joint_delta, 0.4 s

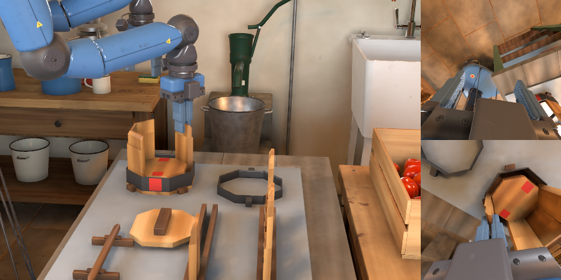R joints -7 11 88 0 -100 86, 505 -166 136, 0 0 -100, -98 -18 0, 8. L joints -7 20 89 0 -109 27, 544 157 203, 0 0 -100, 34 -94 0, 94. Torso joints 825. Base. Camera -122 -1425 603, 46 82 -34, 88 -48 1

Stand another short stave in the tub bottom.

R500499499501502500527 L500500501500500500500
